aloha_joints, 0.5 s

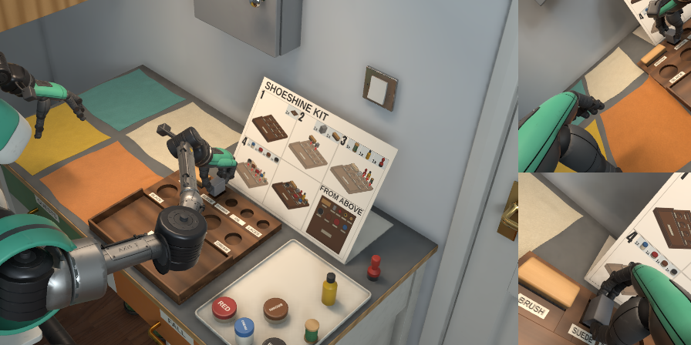R joints 82 10 -84 66 43 -65 61, 638 39 57, 0 1 -100, 100 7 0, 34, tips 14 22 124, 24 70 125, 6 71 125, -10 43 56, -22 42 51. L joints 14 39 24 143 49 -112 20, 379 317 212, 0 0 -100, -100 0 0, 96, tips 15 12 123, 21 -106 124, 4 -106 125, -13 -107 122, -28 -104 102. Torso joints 239. Base. Camera -139 -981 1172, 51 57 -65, 74 -67 1
[0.237, 0.683, 0.415, 2.488, 0.861, -1.956, 0.342, 1.00, 0.015, 0.012, 0.123, 0.021, -0.106, 0.124, 0.004, -0.106, 0.125, -0.013, -0.107, 0.122, -0.028, -0.104, 0.102, 1.424, 0.171, -1.471, 1.160, 0.747, -1.133, 1.057, 0.35, 0.014, 0.022, 0.124, 0.024, 0.070, 0.125, 0.006, 0.071, 0.125, -0.010, 0.043, 0.056, -0.022, 0.042, 0.051, 0.239, 0.000, 0.000, 0.000]

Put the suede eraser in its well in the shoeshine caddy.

[0.238, 0.683, 0.415, 2.488, 0.861, -1.957, 0.343, 1.00, 0.015, 0.012, 0.123, 0.021, -0.106, 0.124, 0.004, -0.106, 0.125, -0.013, -0.107, 0.122, -0.028, -0.104, 0.102, 1.412, 0.165, -1.474, 1.148, 0.738, -1.121, 1.059, 0.20, 0.016, 0.038, 0.120, 0.023, 0.061, 0.123, 0.006, 0.062, 0.123, -0.010, 0.043, 0.055, -0.022, 0.042, 0.051, 0.239, 0.000, 0.000, 0.000]
